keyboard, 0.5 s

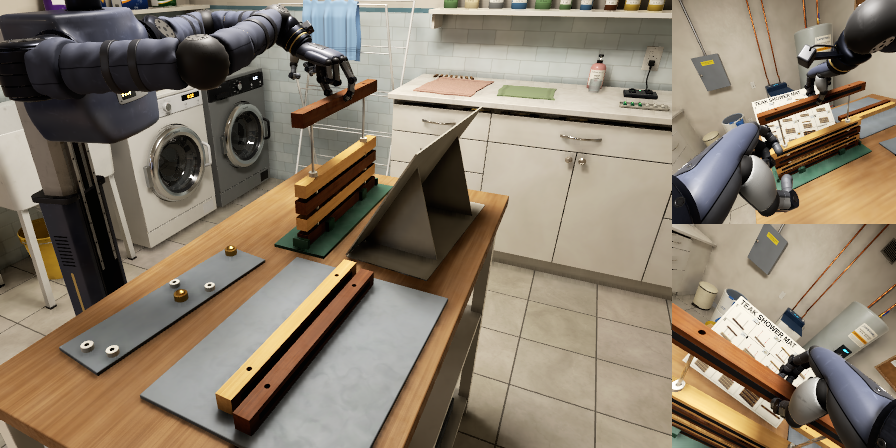R 6 244 1123, 24 96 -13, 86 -27 -43, 23, tips 15 28 124, 24 66 125, 6 66 124, -9 40 59, -20 38 54. L -90 247 1366, -4 85 -52, -84 26 48, 18, tips 16 -23 106, 17 -71 108, 7 -43 74, -10 -40 66, -21 -40 59. Base. Camera 550, -1 46 89, 100 1 0

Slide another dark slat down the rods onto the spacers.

R> f12 s1 x15
